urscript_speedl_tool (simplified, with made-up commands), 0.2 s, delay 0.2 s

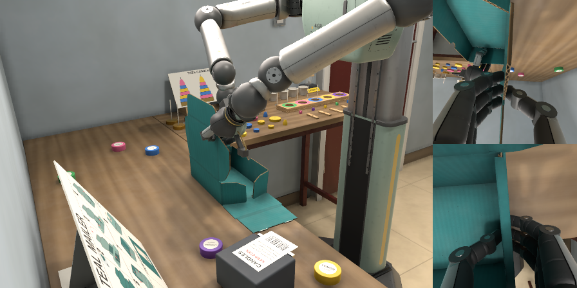R -30 537 1177, -23 97 -5, -43 -6 90, 5, tips 0 -10 141, 23 12 145, 0 12 145, -23 12 145. L -20 361 957, -35 62 71, -90 -1 -44, 0, tips 0 7 142, 23 -8 146, 0 -8 146, -23 -8 145. Base. Camera 566, -2 37 93, 100 5 0

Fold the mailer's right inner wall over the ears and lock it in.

right: speedl(in_tool([-0.010, 0.008, -0.100, 0.14, -0.34, -0.03]), a=5)
right: rq_move(245)
right: set_thumb([0.000, 0.000, 0.000])
right: set_index([0.000, 0.005, 0.001])
right: set_middle([0.000, 0.005, 0.001])
right: set_ring([0.000, 0.005, 0.001])
left: speedl(in_tool([0.000, 0.000, 0.000, 0.00, 0.00, 0.00]), a=5)
left: rq_move(255)
left: set_thumb([0.000, 0.000, 0.000])
left: set_index([0.000, 0.000, 0.000])
left: set_middle([0.000, 0.000, 0.000])
left: set_ring([0.000, 0.000, 0.000])
set_base([0.000, 0.000, 0.00])
